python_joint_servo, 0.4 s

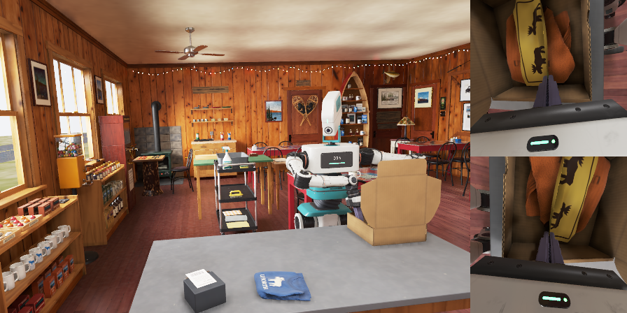R joints 79 12 -99 115 -122 81 15, 367 43 37, 27 14 -95, 96 0 28, 2. L joints 66 77 -82 137 -115 69 -28, 367 252 61, 27 -14 -95, -96 0 -28, 2. Torso joints 353. Base. Camera 1912 -830 672, -98 12 -13, 12 99 -4
right.servo_j([1.378, 0.215, -1.722, 2.006, -2.132, 1.412, 0.264])
right.gripper.move(0.002)
left.servo_j([1.157, 1.339, -1.424, 2.392, -2.007, 1.210, -0.486])
left.gripper.move(0.002)
torso.move(0.353)
base.move(0.000, 0.000, 0.000)

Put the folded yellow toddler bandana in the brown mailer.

right.servo_j([1.376, 0.218, -1.692, 1.966, -2.041, 1.405, 0.209])
right.gripper.move(0.000)
left.servo_j([1.175, 1.317, -1.410, 2.354, -1.912, 1.252, -0.521])
left.gripper.move(0.000)
